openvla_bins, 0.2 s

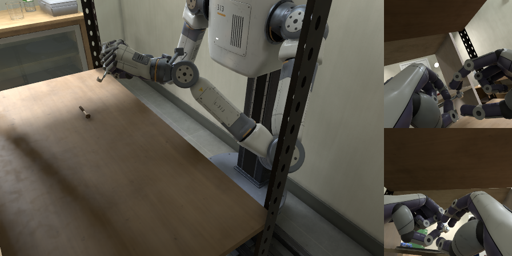R -219 -176 820, -17 62 -76, -32 -77 -56, 25, tips 15 27 124, 23 67 126, 6 67 125, -10 40 66, -21 38 59. L -233 -156 798, -84 29 46, 53 63 57, 0, tips 18 -39 106, 19 -52 108, 6 -45 63, -10 -42 56, -22 -42 51. Camera 1279, 1 -83 -56

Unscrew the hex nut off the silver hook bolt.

127 127 127 136 126 114 66 128 128 128 128 128 128 128 128 128 128 128 128 128 128 128 128 128 128 128 128 128 1 128 128 128 128 128 128 128 128 128 128 128 128 128 128 128
